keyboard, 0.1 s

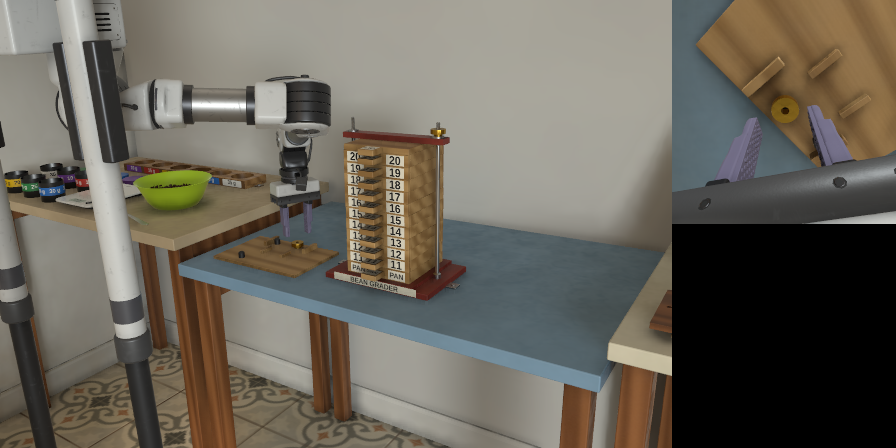R -114 481 1488, -1 100 -1, -88 -1 -47, 46. Base. Camera 535, -1 30 95, 100 4 0

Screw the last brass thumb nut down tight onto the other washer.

> f7
